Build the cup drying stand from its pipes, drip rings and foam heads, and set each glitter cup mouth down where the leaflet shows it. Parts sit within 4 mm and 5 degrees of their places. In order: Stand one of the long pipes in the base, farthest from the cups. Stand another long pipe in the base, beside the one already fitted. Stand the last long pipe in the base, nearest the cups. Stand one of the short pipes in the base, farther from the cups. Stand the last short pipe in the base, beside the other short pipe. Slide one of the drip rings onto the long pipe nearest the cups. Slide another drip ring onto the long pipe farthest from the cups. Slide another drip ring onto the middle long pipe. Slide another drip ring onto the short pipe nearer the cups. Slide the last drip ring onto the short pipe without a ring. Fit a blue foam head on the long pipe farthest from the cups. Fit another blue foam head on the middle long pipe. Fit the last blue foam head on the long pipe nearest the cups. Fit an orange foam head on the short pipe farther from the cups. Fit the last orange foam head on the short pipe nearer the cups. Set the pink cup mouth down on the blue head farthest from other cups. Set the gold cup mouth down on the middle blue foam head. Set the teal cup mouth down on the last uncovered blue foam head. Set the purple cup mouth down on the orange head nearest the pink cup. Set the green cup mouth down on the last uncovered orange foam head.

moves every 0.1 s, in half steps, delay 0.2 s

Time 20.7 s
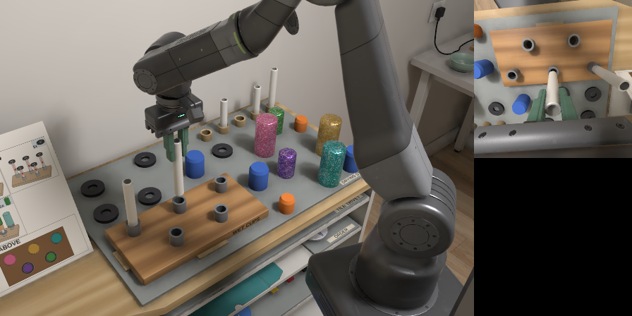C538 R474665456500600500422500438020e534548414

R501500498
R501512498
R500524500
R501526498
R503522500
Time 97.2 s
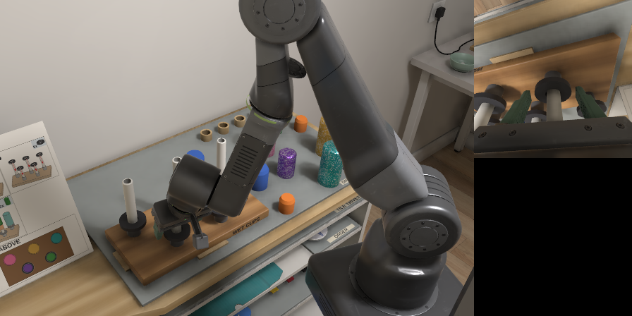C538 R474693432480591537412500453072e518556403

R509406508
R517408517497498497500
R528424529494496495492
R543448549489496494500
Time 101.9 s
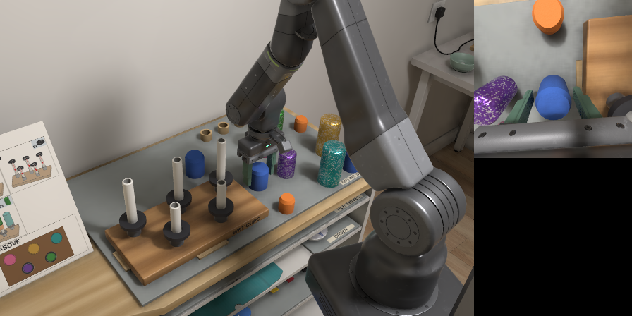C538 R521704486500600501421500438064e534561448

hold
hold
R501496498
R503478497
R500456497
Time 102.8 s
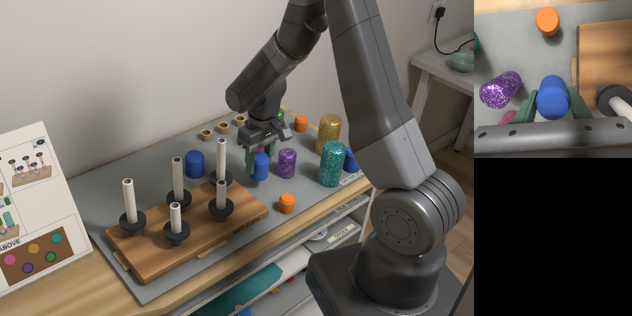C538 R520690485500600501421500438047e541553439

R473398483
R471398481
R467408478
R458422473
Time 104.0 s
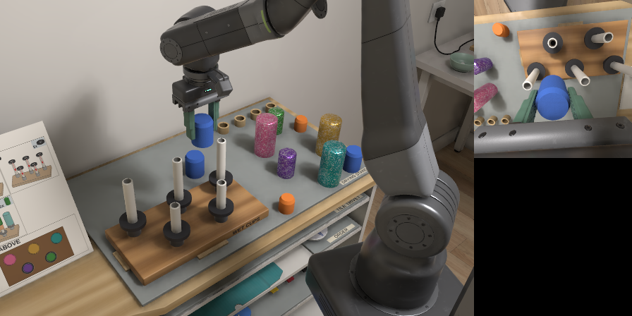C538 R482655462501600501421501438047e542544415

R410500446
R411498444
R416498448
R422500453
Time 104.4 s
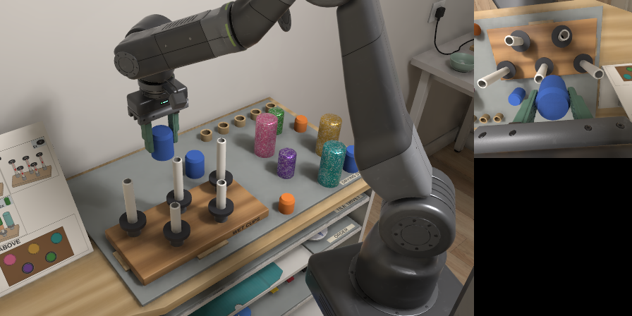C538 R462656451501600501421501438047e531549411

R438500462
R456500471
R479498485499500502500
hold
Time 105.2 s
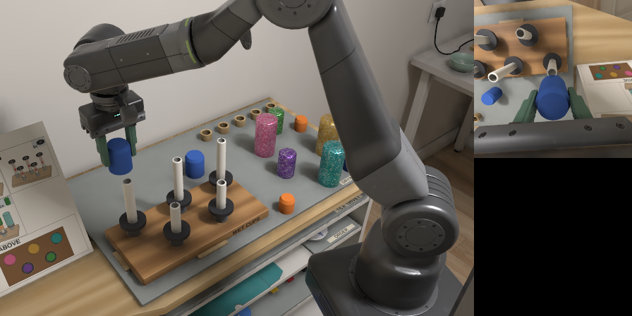C538 R447656442500600500421500438047e522554409

R513502487
R523506475
R522516474
R513526485
R505532494
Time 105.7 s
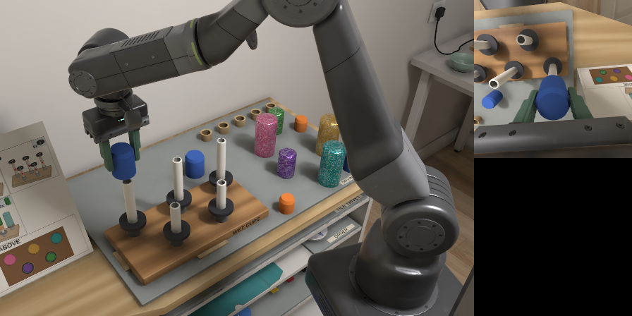C538 R450658438500600500421500438047e524552407

R504534498
R503544500
R503558500
R503554500
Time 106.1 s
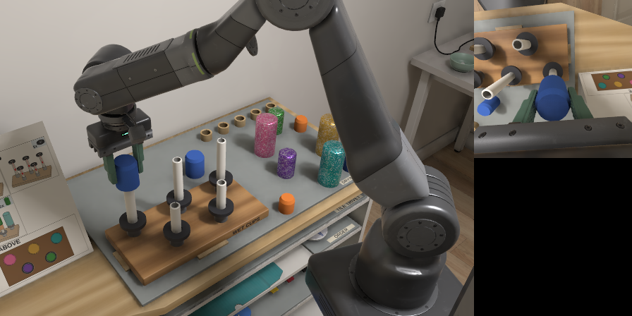C538 R450666437500600500421500438048e521554407

R503538500
R503518500
hold
R503500500500500500496
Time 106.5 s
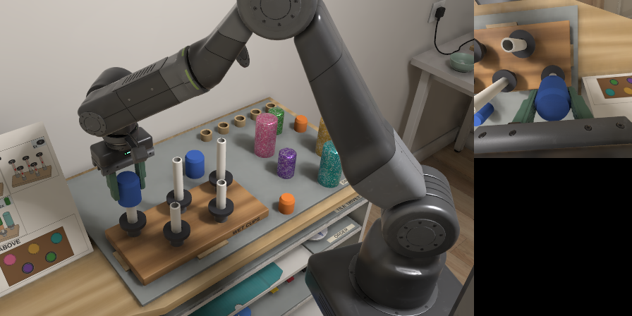C538 R450674437500600500421500438049e517557408

R503500500500500500509
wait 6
R500500500500500500515
hold
R503500500
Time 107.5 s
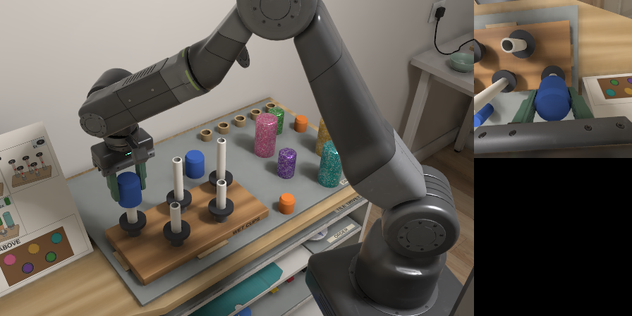C538 R450674437500600500421500438060e516558408

hold
R503486500
R500466500
R503446503
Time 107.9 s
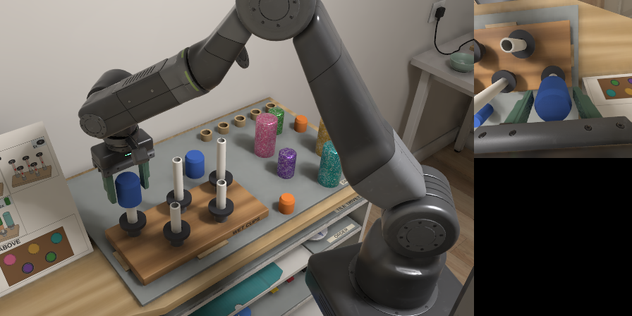C538 R450675437500600500421500438064e517557408

R508434509500502500500
R517440527500504500500
R527460549500508500500
R539484572500512500500
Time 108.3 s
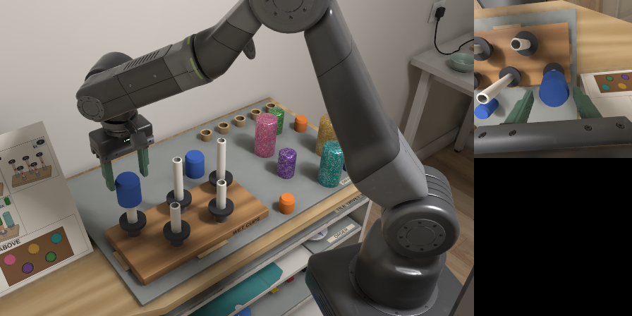C538 R451663439500600500421500439064e523553408

R547502588500514500500
R548520592500516500500
R547540591500516500500
R545552587500514500500
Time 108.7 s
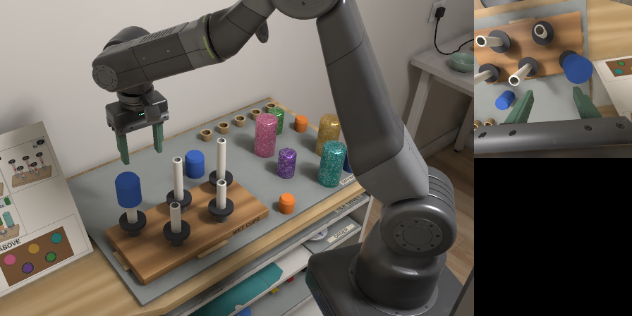C538 R459661455500600500416500446064e526552416

R545556584501514498500
R545558581501514498500
R545560581502514501500
R543558580502514501500
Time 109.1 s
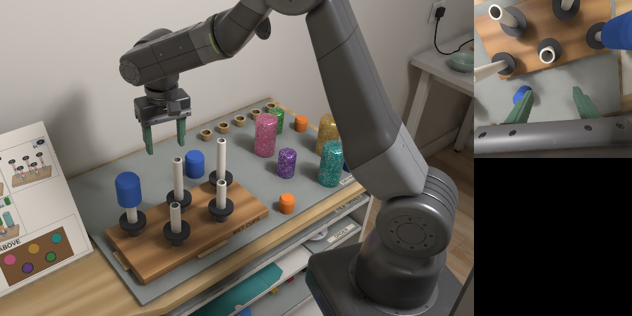C538 R469672473501600500410500456064e524557427

R543556577502514501500
R536548566500512500500
R529536550501508498500
R519522531503506500500
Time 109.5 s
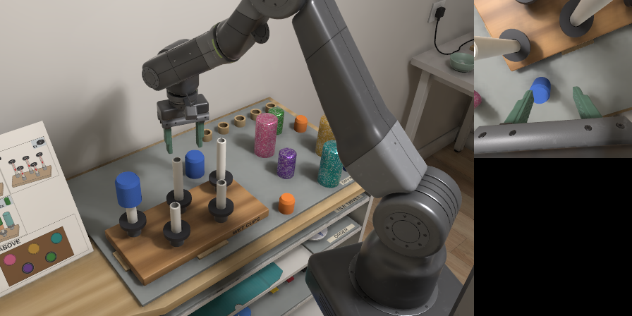C538 R477685490500600500406500466064e522564440

R510508513
hold
hold
R504514498
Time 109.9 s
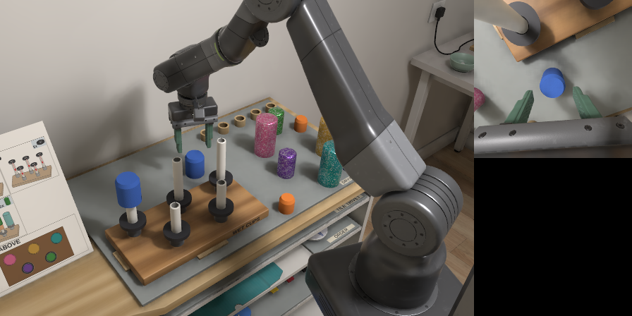C538 R480689496500600500405500469064e521567443

R504532498
R504550498
R501556498
R501548498
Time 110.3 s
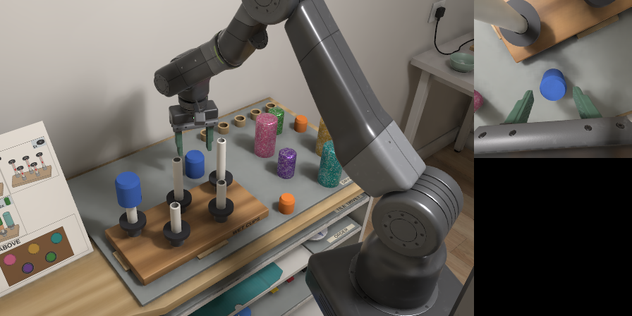C538 R480694496500600500405500469064e519570445

R503532500
R504514498
hold
hold
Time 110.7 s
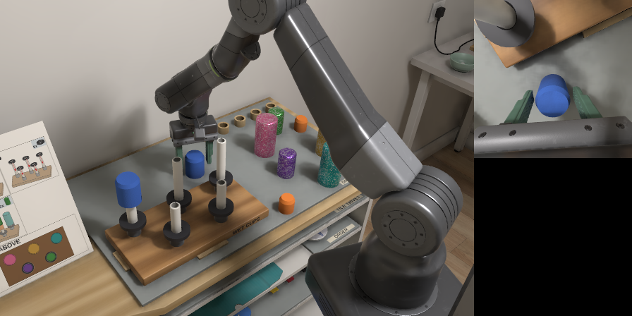C538 R481703496500600500405500469064e516574447

R501498498500500500483
hold
hold
hold
R503496500
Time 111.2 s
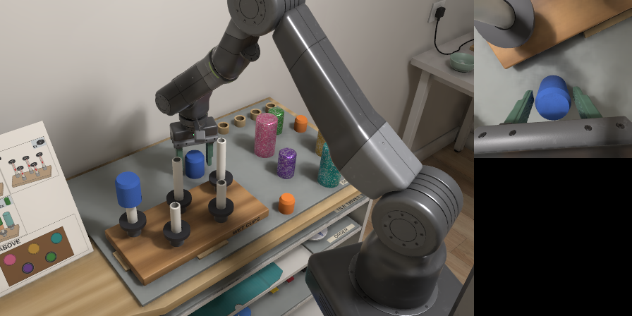C538 R480704496500600500405500469050e516574447

R503480497
R501458493
R498436480
R495420465
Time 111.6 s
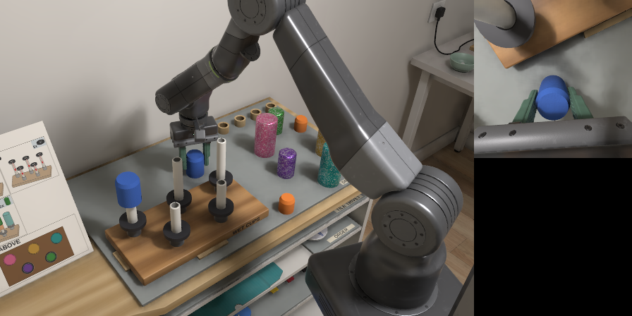C538 R480701496500600500405500469048e517572446

R491414451
R489414444
R487414440
R487414440
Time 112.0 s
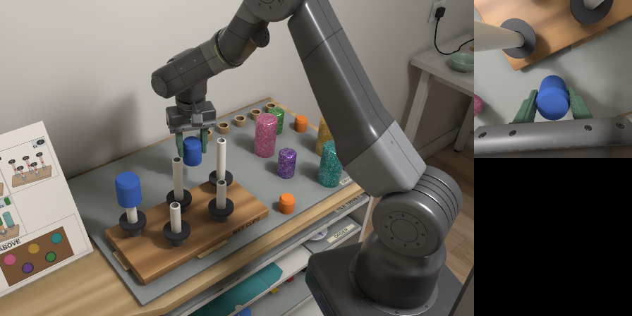C538 R479685488500600501405500469047e524561435

R489416439
R489418439
R489426439
R489440441
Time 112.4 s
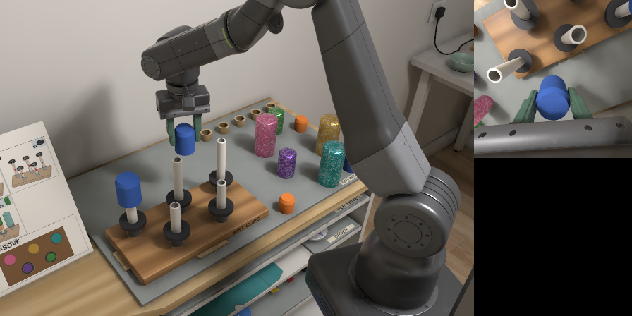C538 R475667475500600501405500469047e531551423

R489464447
R492482457
R498494475
R502496491
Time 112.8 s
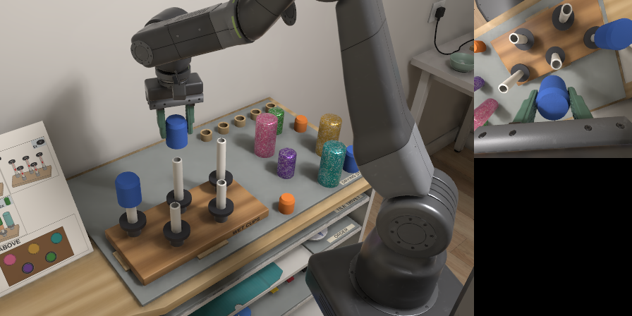C538 R473656463500600501405501469047e536547416

hold
hold
R507502482
R512506466
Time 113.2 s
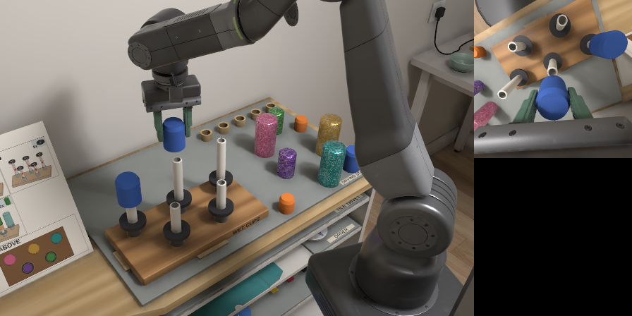C538 R472655461500600501405500469047e536547415

R511516468
R507528482
R504532493
R504532498
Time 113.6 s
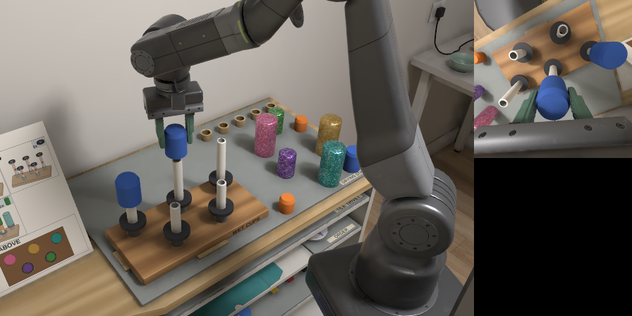C538 R474658456500600501405500469047e536547413

R503544500
R503558500
R503556500
R503540500
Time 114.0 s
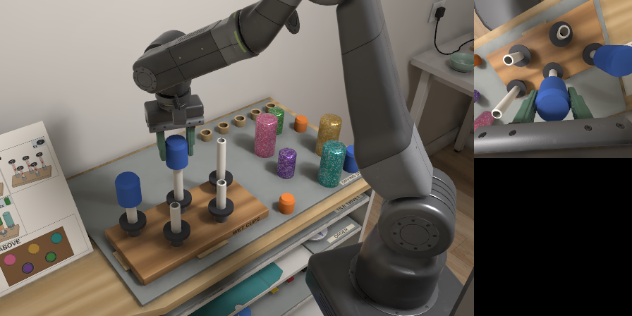C538 R474667455500600500405500469048e531549415

R503520500
hold
hold
hold
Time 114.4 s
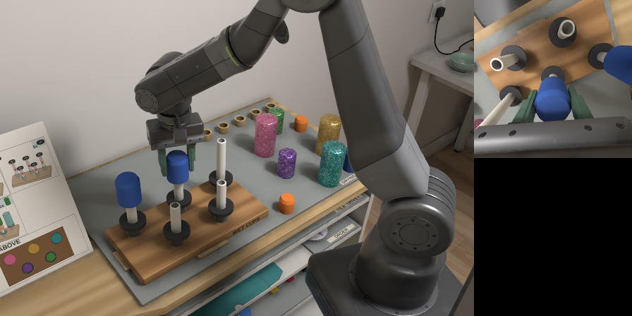C538 R474675455500600500405500469049e528551416

R503498500500500500516
hold
hold
hold
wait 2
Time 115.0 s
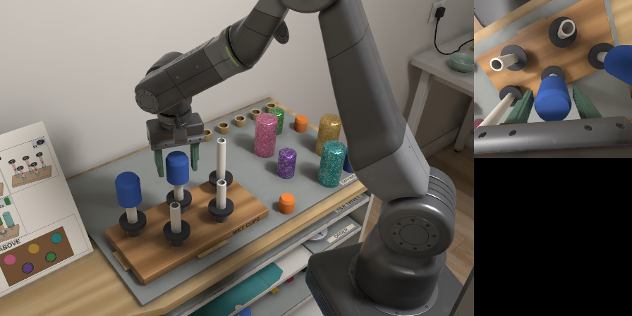C538 R474675456500600500405501469065e528551417

R501488498
R501466498
R507446501
R513432503
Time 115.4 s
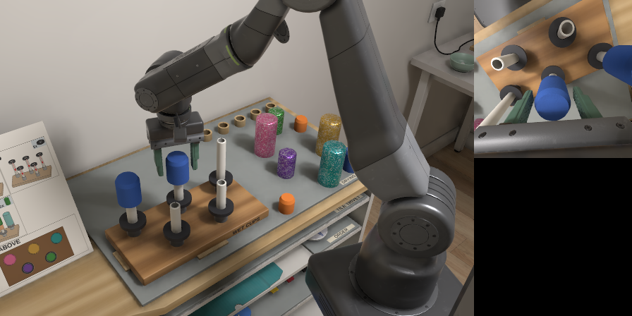C538 R474672455501600500405501469065e530550416

R529438511500502500500
R552460522500506500500
R576482534500508500500
R593494541500508500500
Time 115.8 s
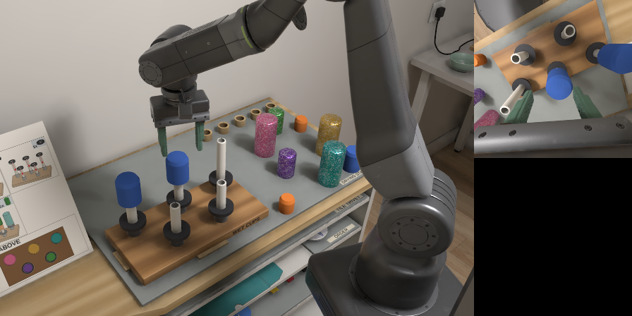C538 R480660458500600500404500471065e539545414

R601500545500508500500
R604506544500508500500
R604508544500510500500
R604510544500510500500
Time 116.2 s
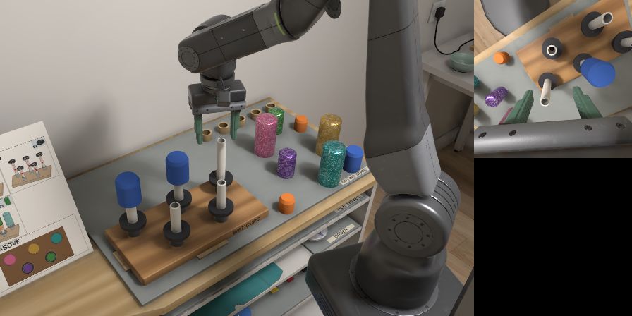C538 R500660467500600500403500477065e550542416

R604512544501508498500
R604516544501508498500
R602520546501510498500
R602522546501510498500
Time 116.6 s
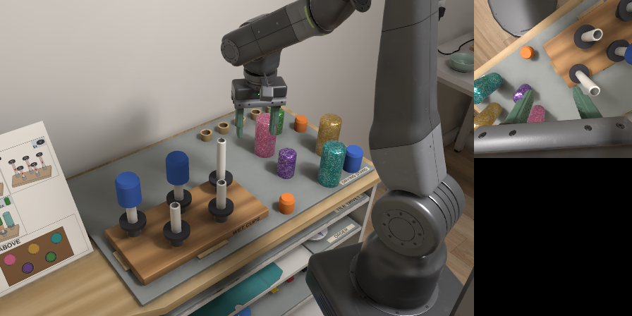C538 R522663477499600500401499483065e557541419

R601522545501508498500
R602522543501508498500
R601522545501510498500
R601522545500510500500
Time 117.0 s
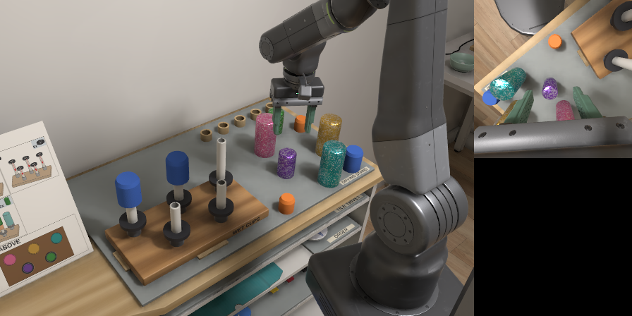C538 R544667487500600500401500490065e562541426

R601522545500508500500
R602520546501508498500
R601522545500510497500
R598524545500510497500
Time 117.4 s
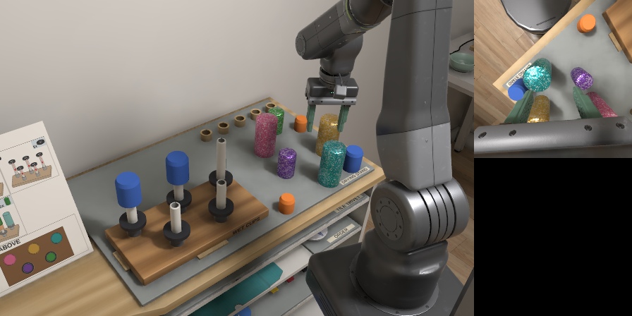C538 R565672496499600500400499496065e568544435

R585534539501508498500
R564550527
R538558516501504498500
R516558508
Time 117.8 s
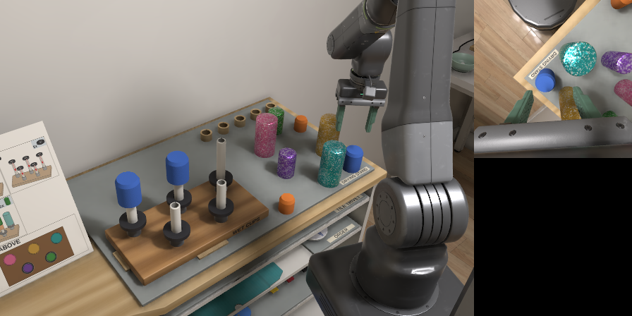C538 R583680504499600500400499502065e574549447

R506542502
R501520498
hold
hold
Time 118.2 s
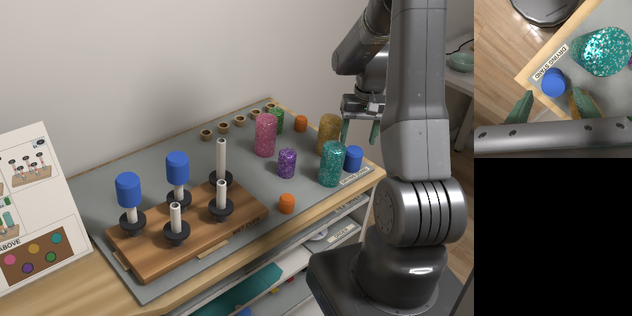C538 R586689505500600500400500503065e575553455

hold
hold
hold
R498498499
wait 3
R500516497
